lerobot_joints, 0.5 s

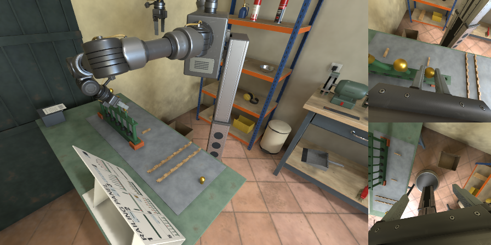R joints 156 17 -125 129 -41 42 -159, 359 -140 507, 0 0 -100, 0 -100 0, 110. L joints 92 62 -112 100 -65 39 7, 393 342 234, -35 -57 -75, -85 53 -1, 24. Torso joints 907. Base. Camera -37 1026 710, 14 -79 -60, -98 -21 6
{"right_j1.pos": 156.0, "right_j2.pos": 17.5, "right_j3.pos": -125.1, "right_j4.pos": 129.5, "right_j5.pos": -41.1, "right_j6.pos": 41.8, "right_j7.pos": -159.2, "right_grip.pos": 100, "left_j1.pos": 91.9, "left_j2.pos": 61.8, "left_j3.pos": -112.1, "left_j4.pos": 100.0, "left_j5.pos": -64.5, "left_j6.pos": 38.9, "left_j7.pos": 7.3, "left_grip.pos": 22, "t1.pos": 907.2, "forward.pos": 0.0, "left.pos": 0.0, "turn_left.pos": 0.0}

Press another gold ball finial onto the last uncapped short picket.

{"right_j1.pos": 155.9, "right_j2.pos": 17.1, "right_j3.pos": -125.1, "right_j4.pos": 128.9, "right_j5.pos": -41.1, "right_j6.pos": 42.1, "right_j7.pos": -159.4, "right_grip.pos": 100, "left_j1.pos": 91.0, "left_j2.pos": 61.6, "left_j3.pos": -112.0, "left_j4.pos": 99.4, "left_j5.pos": -64.2, "left_j6.pos": 38.6, "left_j7.pos": 6.8, "left_grip.pos": 0, "t1.pos": 906.2, "forward.pos": 0.0, "left.pos": 0.0, "turn_left.pos": 0.0}
